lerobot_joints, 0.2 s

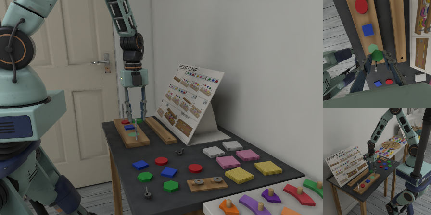R joints -17 30 22 126 -24 29 -48, 342 226 101, 0 -1 -100, 97 26 0, 39. Torso joints 380. Base. Camera 355 -714 386, 9 96 -26, 99 -10 -3
{"j1.pos": -16.6, "j2.pos": 29.6, "j3.pos": 22.3, "j4.pos": 125.6, "j5.pos": -23.8, "j6.pos": 28.8, "j7.pos": -47.7, "grip.pos": 28, "t1.pos": 380.5, "forward.pos": 0.0, "left.pos": 0.0, "turn_left.pos": 0.0}

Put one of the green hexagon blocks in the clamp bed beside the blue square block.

{"j1.pos": -21.5, "j2.pos": 32.4, "j3.pos": 19.0, "j4.pos": 127.2, "j5.pos": -26.0, "j6.pos": 24.0, "j7.pos": -42.0, "grip.pos": 24, "t1.pos": 380.5, "forward.pos": 0.0, "left.pos": 0.0, "turn_left.pos": 0.0}
